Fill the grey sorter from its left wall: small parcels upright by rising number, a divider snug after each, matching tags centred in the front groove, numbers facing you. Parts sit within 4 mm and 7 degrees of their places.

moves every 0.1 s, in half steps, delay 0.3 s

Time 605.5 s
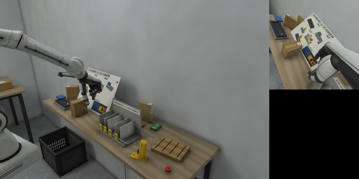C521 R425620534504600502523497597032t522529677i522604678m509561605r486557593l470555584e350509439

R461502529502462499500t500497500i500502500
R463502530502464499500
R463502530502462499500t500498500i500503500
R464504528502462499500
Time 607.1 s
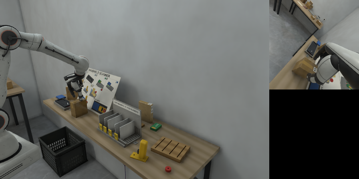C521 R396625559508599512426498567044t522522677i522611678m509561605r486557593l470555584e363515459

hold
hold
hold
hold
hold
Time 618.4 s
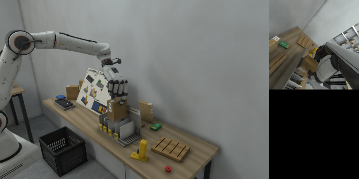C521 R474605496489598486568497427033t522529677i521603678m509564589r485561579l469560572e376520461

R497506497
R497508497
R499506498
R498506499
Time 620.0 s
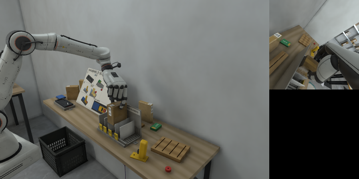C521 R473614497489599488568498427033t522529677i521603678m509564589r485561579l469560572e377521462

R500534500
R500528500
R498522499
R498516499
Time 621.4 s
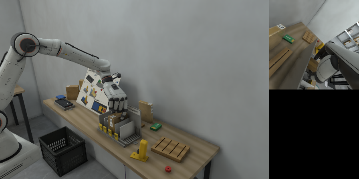C521 R473629497491599489568498427035t521528677i521605678m509564589r485561579l469560572e380523464

Rt500498500i500502500
Rt500496500i500504500m500499503r500499502l500499502
Rm500499508l500500504
Rt500498500m500497510r500497509l500498505
R498496499m500499510r500498506l502497508
R498486499m500500508r501496506l501498505
R497474497r501498504
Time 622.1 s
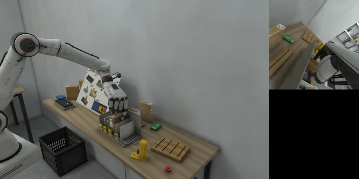C521 R473629497491599489568498427041t521524677i521609678m509563592r485560581l468559574e380523464

R489462487m500500503r500499504l500500502
R477454475
R467450467r500501502l501500502
R462452463r500501502l501500502
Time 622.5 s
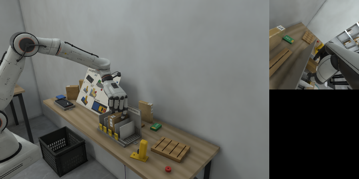C521 R473626497492599489568498427041t521523677i521609678m509562604r486555590l469557581e378521462

R469466469r500501502l501499501
R478480480l500499501
R490492491l500499501
hold
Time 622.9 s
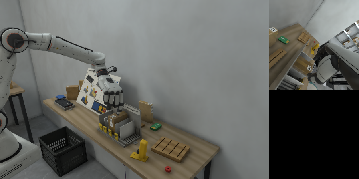C521 R467617491492599490568498427041t521523677i521609678m509561605r486556592l470557583e371517456

hold
R499500498
hold
B501503500
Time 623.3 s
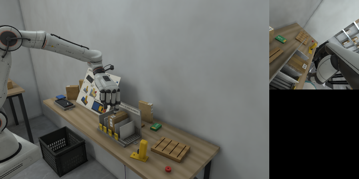C521 R464614488492599489568498427041t521523677i521609678m509561605r486557594l469555585e368515454

B505511500
B511522500
B516534500
B520544500
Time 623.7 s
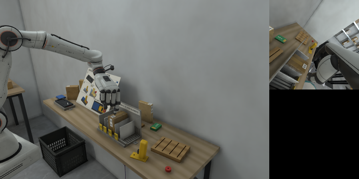C521 R464614489491599489568498427041t521523677i521609678m509561605r486557594l470555585e367515456

B523550501
B526555501
B527557500
B526556500
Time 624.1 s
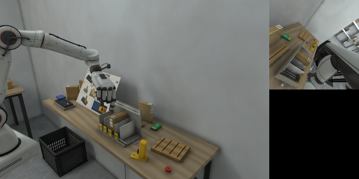C521 R454614504491599489568498427041t521523677i521609678m509561605r486557594l470555585e357515472

B525553501
B521546501
R501498496 B518539500
B513529500
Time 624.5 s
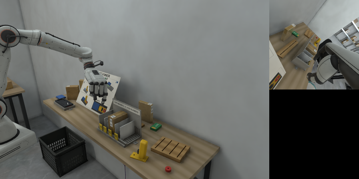C521 R441614524491599489568498427041t521523677i521609678m509561605r486557594l470555585e345515489

B508517500
hold
hold
hold
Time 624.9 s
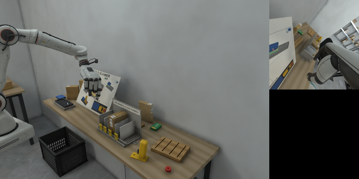C521 R430614540492599489568497427041t521523677i521609678m509561605r486557594l470555585e335515505

hold
hold
hold
hold
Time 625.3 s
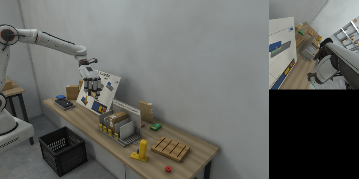C521 R430614541491599489568498427041t521523677i521609678m509561605r486557594l470555585e334515506

R492498508501502498500
R482500520501504496500
R467500539501508490500
R455500554502514486500t500501500i500499500
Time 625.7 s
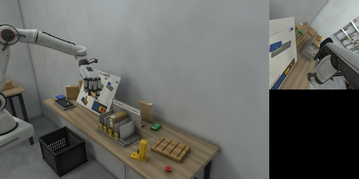C521 R429614542492599489568498427041t521523677i521609678m509561605r486557594l470555585e334515507

R442500570502516484500
R436502578502518484500
R433504584503518482500
R433506584505518483500
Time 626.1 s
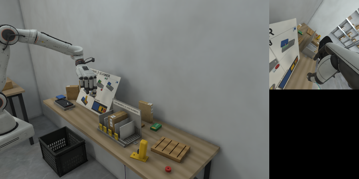C521 R422614551499600491562493422040t521524677i521609678m509561605r486557594l469555585e332515509

R435504582506518485500
R435504582506518485500t500501500i500499500
R435504582506518485500
R435504582508518484500t500502500
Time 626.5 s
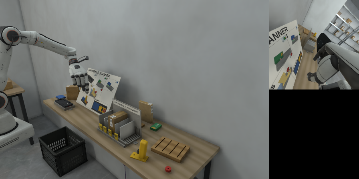C521 R407615572514599493547487413040t521524677i521608678m509561605r486557594l470555585e329518520

R435504582508518484500t500501500
R435504582508518484500
R435506584510518484500
R437506581510516484500t500501500i500499500
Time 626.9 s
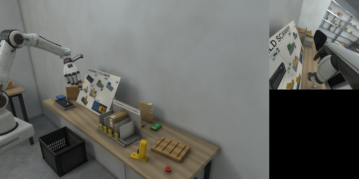C521 R393616590526596494533485407038t521526677i521608678m509561605r486557594l470555585e326524532

R437508581512516485500
R437510583512516485500
R437516581512516485500
R437520581512514485500i500499500
